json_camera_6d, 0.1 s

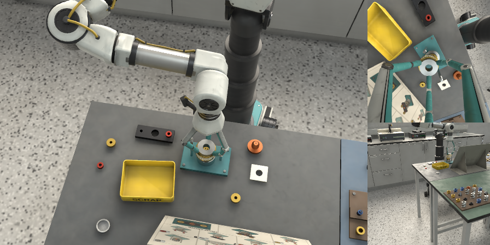R 66 72 1292, 1 49 87, 94 -30 16, 45, tips 0 -29 198, 25 16 200, -25 15 199. Base. Camera 2065, -1 -49 -87
{"arm": {"position": [0.066, 0.072, 1.292], "rotation": [-0.338, -0.819, 0.464, 0.941, -0.299, 0.157], "gripper": 0.045, "thumb": [0.000, -0.029, 0.198], "index": [0.025, 0.016, 0.200], "middle": [-0.025, 0.015, 0.199]}, "base": [0.000, 0.000, 0.000]}

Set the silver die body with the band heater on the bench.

{"arm": {"position": [0.062, 0.104, 1.274], "rotation": [-0.338, -0.819, 0.465, 0.941, -0.299, 0.157], "gripper": 0.030, "thumb": [0.000, 0.009, 0.185], "index": [-0.025, -0.015, 0.173], "middle": [0.026, -0.014, 0.172]}, "base": [0.000, 0.000, 0.000]}
